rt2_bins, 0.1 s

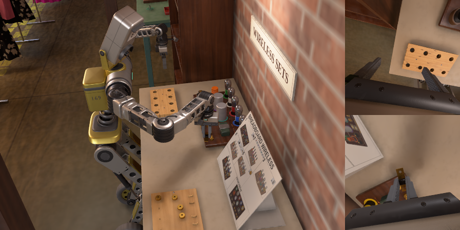R 446 -251 96, -1 -1 -100, -97 25 1, 17. L 290 370 192, 0 0 -100, 0 -100 0, 110. Base. Camera 241 -1636 1216, 3 82 -58, 99 -9 -7

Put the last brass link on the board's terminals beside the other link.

0 135 143 129 128 128 144 236 128 128 128 128 128 128 0 128 128 128
